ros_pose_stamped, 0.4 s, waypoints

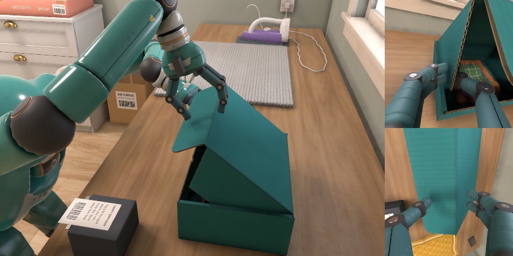R 599 -17 1038, 37 3 -93, 93 6 37, 62, tips 0 -40 146, 12 39 146, -12 39 147. L 606 170 920, 89 -22 -40, -17 -97 17, 0, tips 0 8 144, 12 -7 145, -12 -9 146. Base. Camera 726 -640 1382, -20 83 -53, 97 23 0
right_pose: {position: {x: 0.5993, y: -0.0166, z: 1.0379}, orientation: {x: 0.671, y: 0.717, z: 0.138, w: 0.129}}
right_gripper: {position: 0.0617}
right_thumb: {thumb_x: 0.0000, thumb_y: -0.0400, thumb_z: 0.1455}
right_index: {index_x: 0.0115, index_y: 0.0389, index_z: 0.1464}
right_middle: {middle_x: -0.0115, middle_y: 0.0387, middle_z: 0.1469}
left_pose: {position: {x: 0.6056, y: 0.1701, z: 0.9203}, orientation: {x: 0.837, y: -0.027, z: 0.534, w: 0.117}}
left_gripper: {position: 0.0000}
left_thumb: {thumb_x: 0.0000, thumb_y: 0.0081, thumb_z: 0.1443}
left_index: {index_x: 0.0115, index_y: -0.0072, index_z: 0.1455}
left_middle: {middle_x: -0.0115, middle_y: -0.0087, middle_z: 0.1457}
base: {forward: 0.0000, left: 0.0000, turn_left: 0.000}

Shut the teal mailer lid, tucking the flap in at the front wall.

right_pose: {position: {x: 0.6009, y: -0.0140, z: 1.0350}, orientation: {x: 0.671, y: 0.717, z: 0.138, w: 0.129}}
right_gripper: {position: 0.0619}
right_thumb: {thumb_x: 0.0000, thumb_y: -0.0397, thumb_z: 0.1455}
right_index: {index_x: 0.0115, index_y: 0.0382, index_z: 0.1467}
right_middle: {middle_x: -0.0115, middle_y: 0.0385, middle_z: 0.1472}
left_pose: {position: {x: 0.6055, y: 0.1702, z: 0.9200}, orientation: {x: 0.837, y: -0.026, z: 0.533, w: 0.118}}
left_thumb: {thumb_x: 0.0000, thumb_y: 0.0102, thumb_z: 0.1444}
left_index: {index_x: 0.0115, index_y: -0.0084, index_z: 0.1456}
left_middle: {middle_x: -0.0115, middle_y: -0.0099, middle_z: 0.1459}
base: {forward: -0.0001, left: 0.0000, turn_left: 0.000}
